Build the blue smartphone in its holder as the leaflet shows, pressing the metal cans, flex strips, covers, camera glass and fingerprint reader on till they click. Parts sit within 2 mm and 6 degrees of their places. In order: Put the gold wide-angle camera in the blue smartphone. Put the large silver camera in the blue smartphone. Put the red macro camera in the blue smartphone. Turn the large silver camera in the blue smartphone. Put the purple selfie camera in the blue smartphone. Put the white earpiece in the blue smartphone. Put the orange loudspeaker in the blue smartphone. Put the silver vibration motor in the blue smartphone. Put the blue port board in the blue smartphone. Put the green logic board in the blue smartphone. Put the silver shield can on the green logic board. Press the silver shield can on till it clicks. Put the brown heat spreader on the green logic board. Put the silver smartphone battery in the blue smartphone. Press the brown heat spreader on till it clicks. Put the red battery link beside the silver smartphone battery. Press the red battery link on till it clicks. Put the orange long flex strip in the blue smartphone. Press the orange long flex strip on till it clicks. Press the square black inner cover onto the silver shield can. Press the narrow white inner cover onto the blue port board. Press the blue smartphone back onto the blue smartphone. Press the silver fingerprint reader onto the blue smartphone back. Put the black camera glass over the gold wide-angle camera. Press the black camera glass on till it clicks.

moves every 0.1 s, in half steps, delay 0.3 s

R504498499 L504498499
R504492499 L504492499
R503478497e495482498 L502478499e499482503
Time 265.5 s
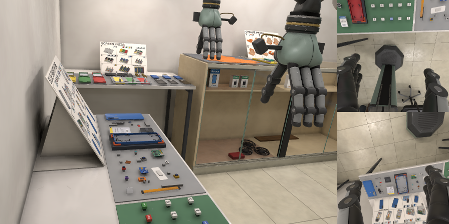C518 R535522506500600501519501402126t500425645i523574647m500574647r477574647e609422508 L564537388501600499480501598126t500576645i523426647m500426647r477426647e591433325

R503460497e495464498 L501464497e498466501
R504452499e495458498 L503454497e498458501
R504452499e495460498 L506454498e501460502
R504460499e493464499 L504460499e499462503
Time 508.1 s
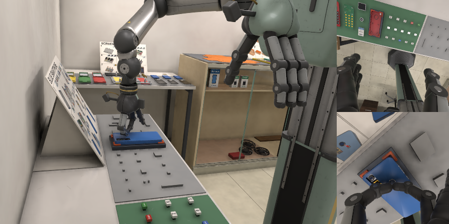C518 R472596481501600503527497596000t500491629i523602629m500506631r477600631e489485538 L542524371501600500456501590126t500576645i523426647m500426647r477426647e599424331

R502510501t500515488i500494505m500475479r500495504
R502508500498500500500t500515489i500494505m500476480r500495504
R502508500i500494505r500496503
R502508501t500514490i500493505m500477482r500497502
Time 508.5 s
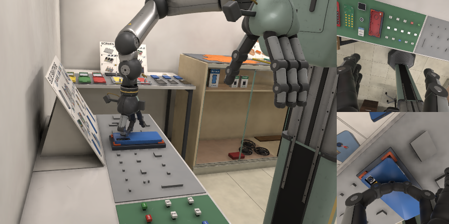C518 R472598481500600501528499596000t500492628i523599632m500504630r477596635e490486540 L542524371501600500456501590126t500576645i523426647m500426647r477426647e599424331

Ri500493504
Ri500493504r500499501
Ri500493504
Ri500493504
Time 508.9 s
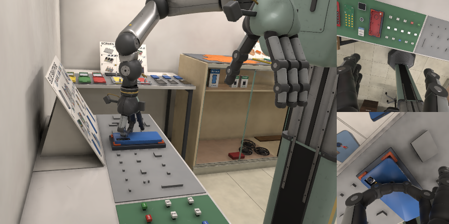C518 R472598481500600500528500596000t500493627i523592638m500503629r477589640e490486540 L542524371501600500456501590126t500576645i523426647m500426647r477426647e599424331

R500500502i500493504
R501484506500498500500i500493503
R494476524500490502500t500512492i500498501m500480485r500501499
R485478555502480501500t500501498i500509495m500494494r500506495
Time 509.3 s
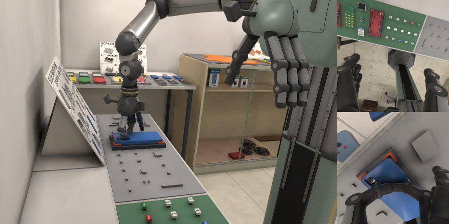C518 R472598481500600500528500596000t500493627i523583642m500503629r477589640e490486540 L542524371501600500456501590126t500576645i523426647m500426647r477426647e599424331

R480488584502470500500t500490501i500516490m500511500r500510492
R475494597502464500500t500485502i500520487m500517501r500513490e525476551
R472498600502462500500i500516489m500516502r500510492e526478547
R470498602504462501500e531486548
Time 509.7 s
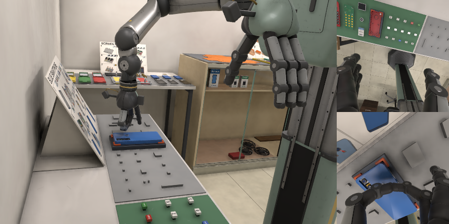C518 R470595489500600501518499598000t500491628i523584642m500504629r477591638e492484545 L542524371501600500456501590126t500576645i523426647m500426647r477426647e599424331

R472500600504462501500t500496500
R475500589504464501500i500501499
R481504573502472501500r500502498
R487516553502480500500
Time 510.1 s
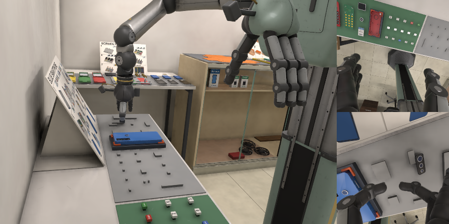C518 R464595511499600503490497599023t500479629i523602630m500520630r477601630e499480557 L542524371501600500456501590126t500576645i523426647m500426647r477426647e599424331

R494524533502488500500r500503497
R499522511
R500514502
hold
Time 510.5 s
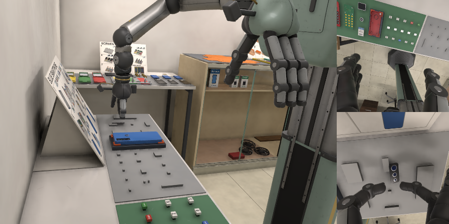C518 R460597526499600504471496596025t500478629i523602629m500520631r477601631e503479562 L542524371501600500456501590126t500576645i523426647m500426647r477426647e599424331

hold
R504498499
hold
hold
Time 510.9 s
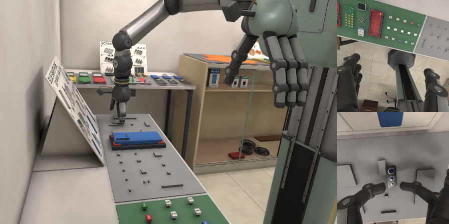C518 R459600527499600505470495595025t500478629i523602629m500520631r477601631e503481562 L542524371501600500456501590126t500576645i523426647m500426647r477426647e599424331

hold
R501496498
hold
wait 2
R503506497
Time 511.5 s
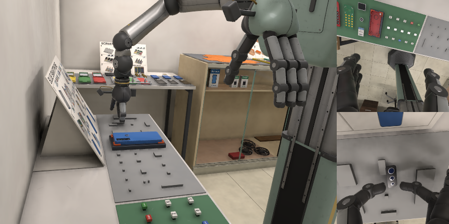C518 R459600527499600505470495595025t500478629i523602629m500520631r477601631e503481562 L542524371501600500456501590126t500576645i523426647m500426647r477426647e599424331

R503516497
R502518500
R502516500
R504512499
R502508501
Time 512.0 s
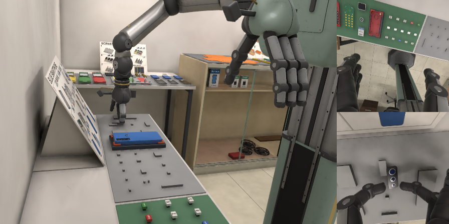C518 R459602526499600505470495595025t500478629i523602629m500520631r477601631e502482561 L542524371501600500456501590126t500576645i523426647m500426647r477426647e599424331

R501502506
R500500508
hold
hold
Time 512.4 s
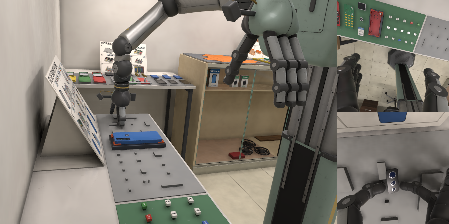C518 R459605527499600505470495595025t500478629i523602629m500520631r477601631e501483560 L542524371501600500456501590126t500576645i523426647m500426647r477426647e599424331

R502498501
hold
Rt500502500m500498500r500502498
Rt500505500m500495500
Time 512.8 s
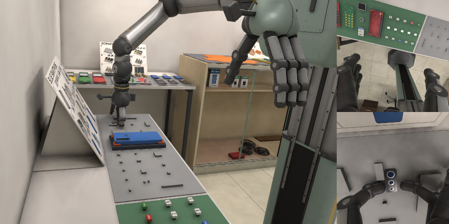C518 R459605528499600504470495595025t500478629i523602629m500520631r477601631e501483560 L542524371501600500456501590126t500576645i523426647m500426647r477426647e599424331

hold
Rt500504500m500495500
Rt500503500m500495500
Rt500498500m500499500
Rt500500499i500498502m500496498r500501499
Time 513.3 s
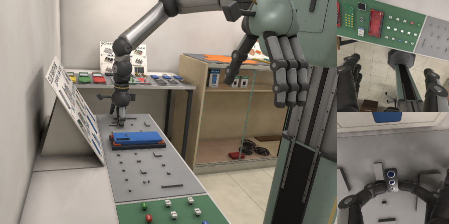C518 R459605528499600505470495595017t500481629i523602629m500516631r477600632e502483560 L542524371501600500456501590126t500576645i523426647m500426647r477426647e599424331

Rt500501498i500494505m500495496r500498502
Rm500495497r500495504
Rt500504499i500494505m500495498r500495504
Rt500504499i500494505r500495504
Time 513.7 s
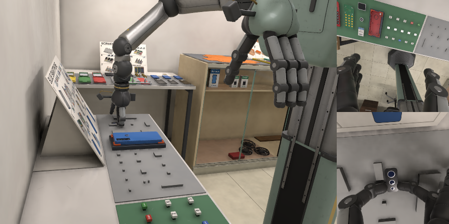C518 R459605528499600505470495595016t500481629i523602630m500515631r477599632e502483560 L542524371501600500456501590126t500576645i523426647m500426647r477426647e599424331

Ri500494505r500495504
hold
hold
R503498497
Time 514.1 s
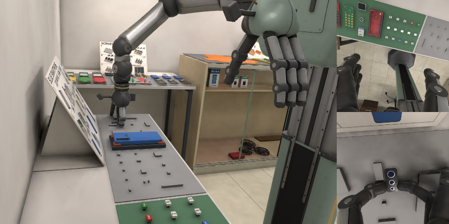C518 R459605528499600505470495595016t500481629i523596635m500515631r477596635e502483560 L542524371501600500456501590126t500576645i523426647m500426647r477426647e599424331

R503488497
R503476495
R503474497
R503478497
R502488500
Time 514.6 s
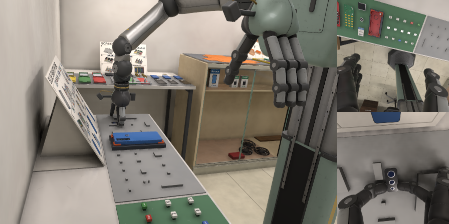C518 R459604528499600505470495595016t500481629i523593637m500515631r477594636e502483560 L542524371501600500456501590126t500576645i523426647m500426647r477426647e599424331

hold
hold
hold
R504482499
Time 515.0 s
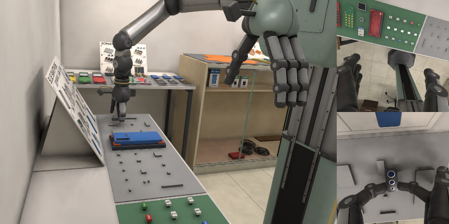C518 R459600527499600505470495595016t500481629i523591639m500515631r477592638e503481562 L542524371501600500456501590126t500576645i523426647m500426647r477426647e599424331

R505468495
R509466471
R519472444
R524482416498498500500e470496464
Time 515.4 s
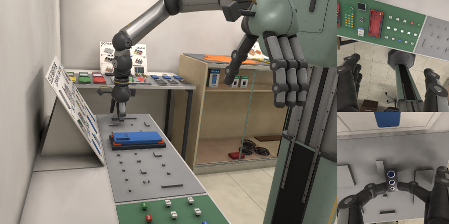C518 R459599528499600505470495595016t500481629i523591639m500515631r477592638e503481562 L542524371501600500456501590126t500576645i523426647m500426647r477426647e599424331

R526494399498500499500
R529498394498500499500
R531498393498500499500
R530498398498500499500
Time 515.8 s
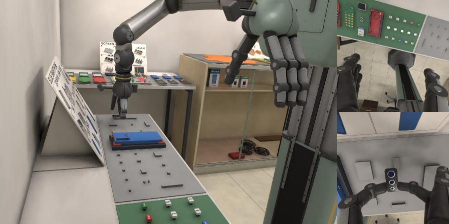C518 R462594517498600504470496595016t500481629i523591639m500515631r477592638e501479560 L542524371501600500456501590126t500576645i523426647m500426647r477426647e599424331

R529498402
R527498411498500499500e469506436
R522498424
R518500440498500500500
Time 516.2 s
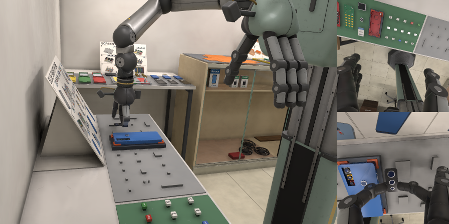C518 R467594493500600502470498595016t500481629i523591639m500515631r477592638e493481547 L542524371501600500456501590126t500576645i523426647m500426647r477426647e599424331

R513506455
R508512475
R504512491498500500500
R502508500
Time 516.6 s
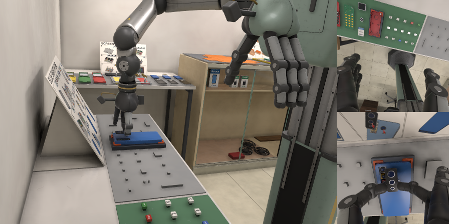C518 R471594476500600501470499595016t500481629i523591639m500515631r477592638e488483535 L542524371501600500456501590126t500576645i523426647m500426647r477426647e599424331

hold
hold
hold
hold
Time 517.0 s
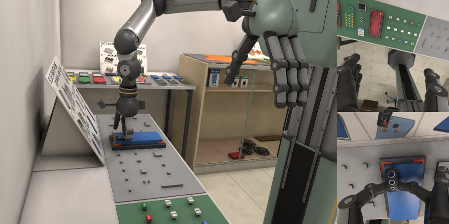C518 R472597473500600500470499595016t500481629i523591639m500515631r477592638e487485532 L542524371501600500456501590126t500576645i523426647m500426647r477426647e599424331

R502498501
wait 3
R500500502
R500504502498502500500
R500504502
R502502501t500503498m500496498
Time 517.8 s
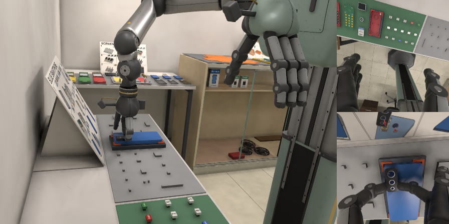C518 R472597473500600500470500595016t500481629i523591639m500515631r477592638e487485533 L542524371501600500456501590126t500576645i523426647m500426647r477426647e599424331

R502500501t500501500m500499500
Rt500499500m500501500
hold
Rt500498500m500502500
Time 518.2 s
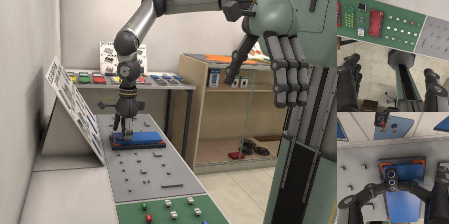C518 R472598473500600499471500596016t500481629i523591639m500515631r477592638e487485533 L542524371501600500456501590126t500576645i523426647m500426647r477426647e599424331

Rt500497500i500504497m500504500r500504497
Rt500498500i500506495r500506495
Rt500499500i500505496r500508493
Ri500504497r500507494
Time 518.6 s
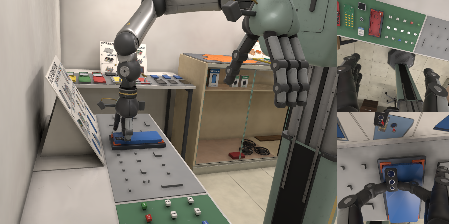C518 R472598473500600499471500596018t500480629i523591639m500516631r477592638e487485533 L542524371501600500456501590126t500576645i523426647m500426647r477426647e599424331

Ri500505496r500508493
Ri500504497r500506495
Ri500504497r500506494
Ri500504497r500504496
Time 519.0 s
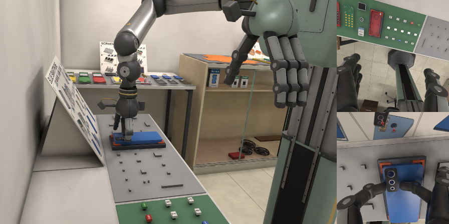C518 R472598473500600499471500596023t500479629i523594636m500519631r477596635e487485533 L542524371501600500456501590126t500576645i523426647m500426647r477426647e599424331

Ri500504496
R502492500i500504496r500504496
R502488500i500504496r500504496
R502488500
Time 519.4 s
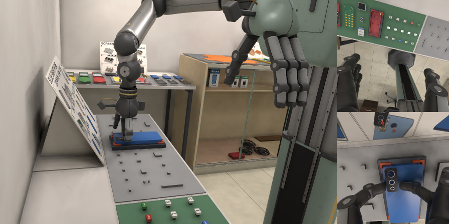C518 R472598473500600499471500596023t500479629i523598633m500519631r477600632e487485533 L542524371501600500456501590126t500576645i523426647m500426647r477426647e599424331

R502492501
R502494500
R502496500
hold
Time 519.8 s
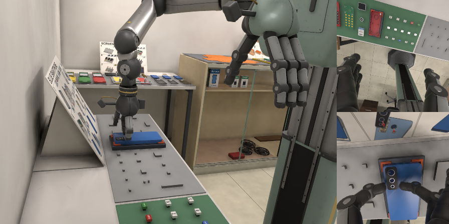C518 R472596473500600499471500596023t500479629i523602629m500519631r477599632e487484534 L542524371501600500456501590126t500576645i523426647m500426647r477426647e599424331

hold
Rt500504500m500496500r500503497
Rt500505500m500495500
Rt500505500m500495500
Rt500504500m500495500
Rt500503500m500496500r500504496
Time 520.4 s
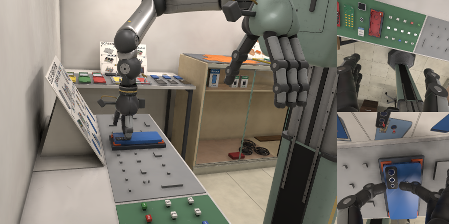C518 R472596473500600499471500596020t500480629i523602629m500518631r477599632e487484534 L542524371501600500456501590126t500576645i523426647m500426647r477426647e599424331

Rt500503500
Rt500499499m500499499
Rt500503498i500498502m500493497r500503497
R500500500t500501500i500501500m500499500r500504496
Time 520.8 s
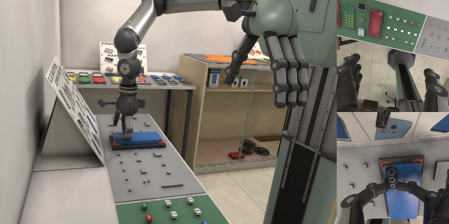C518 R472596473500600499471500596011t500484629i523602629m500513631r477598633e487484534 L542524371501600500456501590126t500576645i523426647m500426647r477426647e599424331

R495504497500502500500t500501499i500500501m500498499
R493506496502502500500t500502500m500503501
R493508498502502500500m500502501
R496508499t500501501i500500499
R500508500i500501499
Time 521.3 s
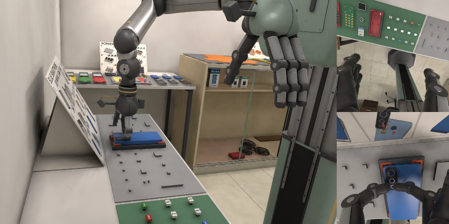C518 R471596473500600499471500596006t500486629i523603629m500509630r477598634e487484533 L542524371501600500456501590126t500576645i523426647m500426647r477426647e599424331

R502506500
R502508501
hold
R500508502
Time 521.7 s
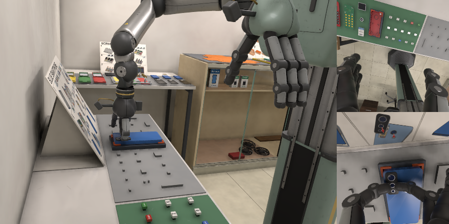C518 R470598473500600500472500596006t500487628i523602630m500511630r477598634e487485531 L542524371501600500456501590126t500576645i523426647m500426647r477426647e599424331

hold
Rm500501502
Rt500499502
R500498502
R502484501
R504464509500512500500t500494502m500506502
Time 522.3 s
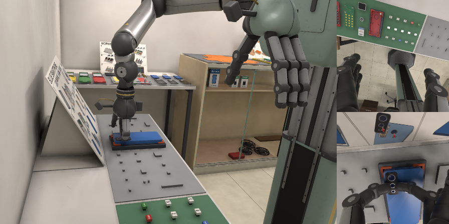C518 R470598473500600500472500596006t500487628i523603629m500511630r477598634e487486531 L542524371501600500456501590126t500576645i523426647m500426647r477426647e599424331

R509448527500530500500t500492500m500508500
R516446546500548500500t500489499m500510499
R519454557500560500500t500489499m500511499
R517462560500562500500t500488499m500512499
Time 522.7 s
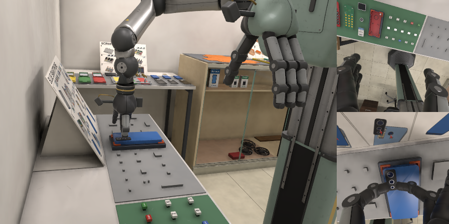C518 R470593474500600500478500598011t500485630i523603629m500514632r477598634e487484533 L542524370501600500456501590126t500576645i523426647m500426647r477426647e599424331

R514466554500560500500t500490500e525484549
R512470547502554500500e523486542
R512476538502544500500e521492536
R510482531500534500500e517494527
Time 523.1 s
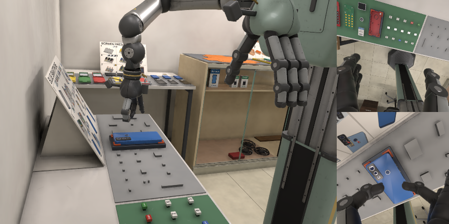C518 R474584486499600500522500598035t500473629i523603629m500526631r477598634e492480547 L542524371501600500456501590126t500576645i523426647m500426647r477426647e599424331

R510486522500524500500e510492516
R505490513500514500500e507496511
R503494505500506500500
hold
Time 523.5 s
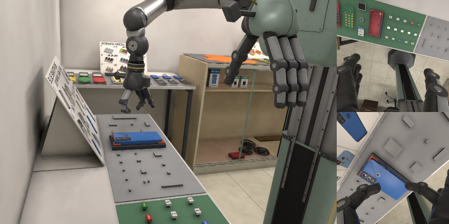C518 R476579494499600500550500586044t500468629i523603629m500530630r477598634e497478555 L542524371501600500456501590126t500576645i523426647m500426647r477426647e598423331

hold
hold
hold
hold
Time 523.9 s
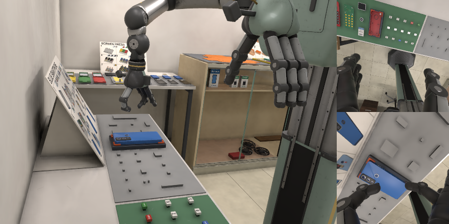C518 R476579495499600500554500584045t500467629i523603629m500530630r477598634e499477557 L542524371501600500456501590126t500576645i523426647m500426647r477426647e599424331

hold
hold
hold
hold
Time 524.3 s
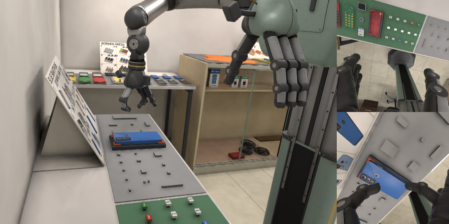C518 R476579495500600500554500584045t500467629i523603629m500530630r477598634e499477557 L542524371501600500456501590126t500576645i523426647m500426647r477426647e599424331

hold
hold
hold
hold
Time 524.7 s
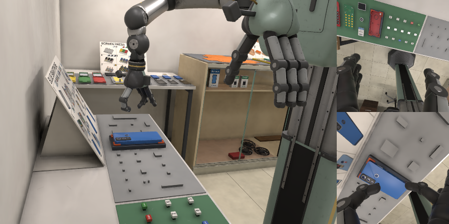C518 R476579495500600500554500584045t500467629i523603629m500530630r477598634e499477557 L542524371501600500456501590126t500576645i523426647m500426647r477426647e599424331

done
